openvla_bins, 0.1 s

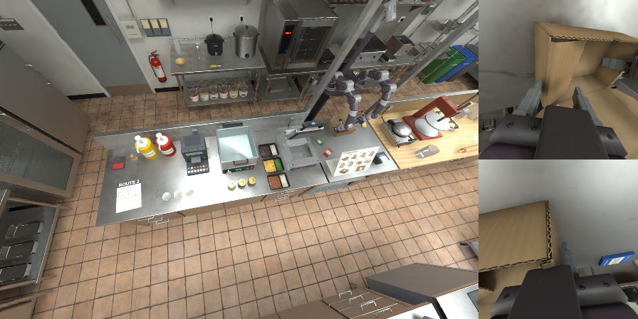R 1123 -354 1932, -20 3 98, -96 21 -20, 14. L 1343 -435 1909, -55 21 81, -83 -1 -56, 63. Base. Camera 1540, 6 -43 -90

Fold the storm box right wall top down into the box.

128 128 128 128 128 128 0 128 130 132 131 134 126 165 128 128 128
